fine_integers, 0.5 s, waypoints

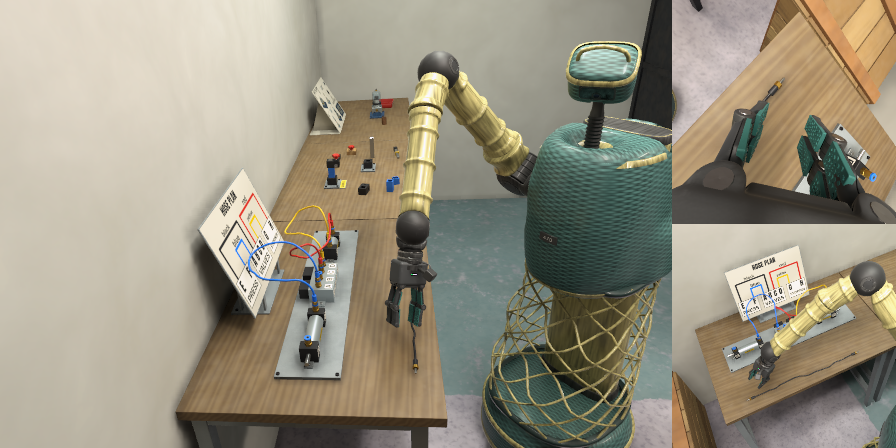R 784 13 989, 33 24 -91, 93 -24 28, 50. Base. Camera 1415 792 1793, -45 -76 -46, -84 54 -8
78390,1302,98866,23622,19224,6529,5017,0,0,0

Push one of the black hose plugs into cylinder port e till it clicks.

77043,4908,96320,28544,14981,11427,5019,-4,0,-1
